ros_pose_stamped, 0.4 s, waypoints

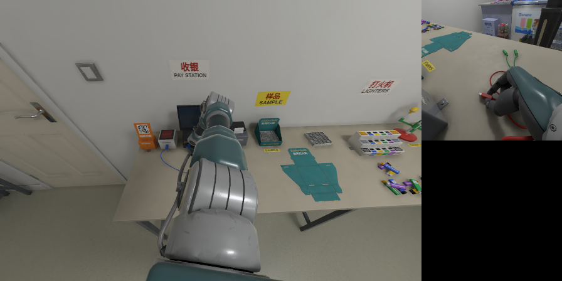R 30 -598 837, -57 -36 -74, -54 84 1, 1, tips 15 34 124, 16 55 126, 6 45 63, -10 42 56, -22 42 51. Base. Head -83 48. Camera 60 -86 1543, 8 -67 -74, -99 -12 0
pose: {position: {x: 0.0299, y: -0.5977, z: 0.8368}, orientation: {x: 0.265, y: -0.895, z: 0.097, w: 0.346}}
gripper: {position: 0.0007}
thumb: {thumb_x: 0.0149, thumb_y: 0.0342, thumb_z: 0.1237}
index: {index_x: 0.0161, index_y: 0.0547, index_z: 0.1258}
middle: {middle_x: 0.0062, middle_y: 0.0451, middle_z: 0.0629}
ring: {ring_x: -0.0104, ring_y: 0.0425, ring_z: 0.0559}
little: {little_x: -0.0219, little_y: 0.0420, little_z: 0.0512}
base: {forward: 0.0000, left: 0.0000, turn_left: 0.000}
head: {pan: -1.452, tilt: 0.829}

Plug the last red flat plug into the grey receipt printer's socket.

pose: {position: {x: 0.0296, y: -0.5992, z: 0.8370}, orientation: {x: 0.272, y: -0.893, z: 0.102, w: 0.343}}
gripper: {position: 0.0025}
thumb: {thumb_x: 0.0149, thumb_y: 0.0331, thumb_z: 0.1239}
index: {index_x: 0.0161, index_y: 0.0557, index_z: 0.1258}
middle: {middle_x: 0.0062, middle_y: 0.0451, middle_z: 0.0627}
ring: {ring_x: -0.0106, ring_y: 0.0427, ring_z: 0.0556}
little: {little_x: -0.0214, little_y: 0.0420, little_z: 0.0512}
